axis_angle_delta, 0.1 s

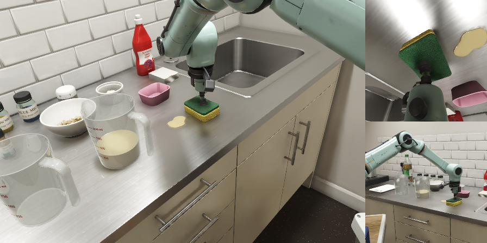R 582 -661 25, 0 0 -100, 91 41 0, 40. Camera 606 55 443, 5 -83 -55, -100 -1 -7

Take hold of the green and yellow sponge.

position: 2.8 -0.3 -0.1; rotation: 0.12 -0.23 0.97 0.2
